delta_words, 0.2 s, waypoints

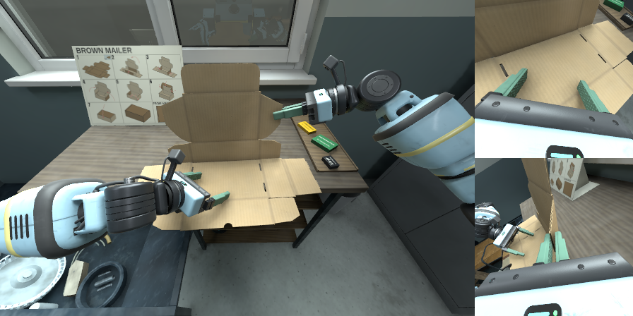R 113 223 395, -90 38 22, 29 15 94, 8. L -76 370 262, 49 61 62, 78 0 -62, 100. Base. Head 0 45. Camera 1148, 0 71 71, 100 0 0

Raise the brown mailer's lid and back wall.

R left 3 near 20 tipaway 9 ccw 16 tipright 4 open 2 L left 3 down 18 away 1 tipnear 2 tipleft 2 B500500500
